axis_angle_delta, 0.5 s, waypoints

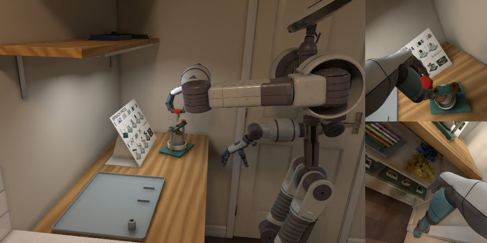R 232 -386 752, -9 -6 -99, 99 -14 -9, 119, tips 21 -14 152, 30 130 154, 6 130 155. L 596 -314 1114, 0 0 -100, -99 11 0, 41, tips 22 -29 153, 30 -89 154, 6 -91 154. Base. Camera 455 1233 1555, 7 -95 -31, -100 -8 3

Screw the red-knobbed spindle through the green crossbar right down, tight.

right position: 0.0 0.0 0.0; thumb: 0.0 0.0 0.0; index: 0.0 0.0 0.0; middle: 0.0 0.0 0.0
left position: 0.1 0.2 -0.5; rotation: -0.91 -0.34 -0.22 0.4; gripper: 2.6; thumb: 0.3 -3.2 -1.0; index: -0.1 2.2 -0.6; middle: 0.1 1.4 -0.4
base: 0.0 0.0 0.0
